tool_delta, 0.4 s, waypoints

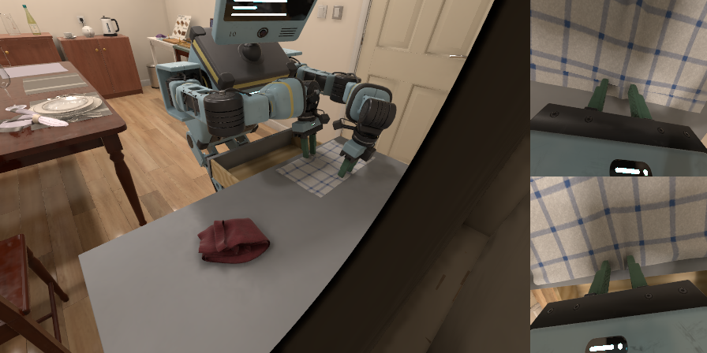R 168 438 759, 16 97 -17, -71 0 -70, 31. L 269 438 648, -15 98 15, 72 0 69, 36. Base. Camera 1253, 1 58 81, 100 -2 0

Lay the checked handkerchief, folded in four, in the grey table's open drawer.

R499502504500502500486 L500500504500498500481 B500500500
